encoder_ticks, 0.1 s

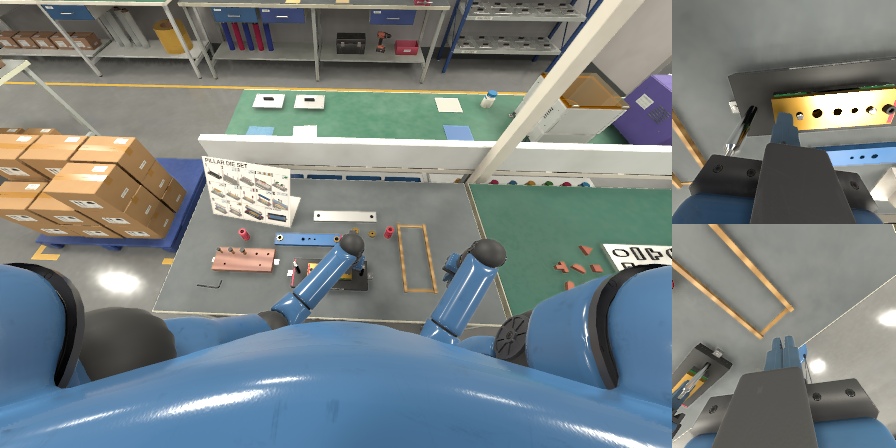R joints 35 -9 121 0 -111 0, 318 -382 177, 1 0 -100, -57 -82 0, 5. L joints -41 7 86 0 -93 -157, 380 -49 83, 0 0 -100, 31 95 0, 0. Torso joints 839. Base. Head 0 60. Camera 99 -1 928, 50 0 -87, 0 -100 0
2449,1944,3421,2051,783,2046,5,1577,2126,3028,2048,990,263,0,839,0,0,2048,2049,2731

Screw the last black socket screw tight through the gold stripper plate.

2449,1944,3420,2051,784,2047,7,1579,2127,3028,2050,988,531,0,839,0,0,2048,2049,2731
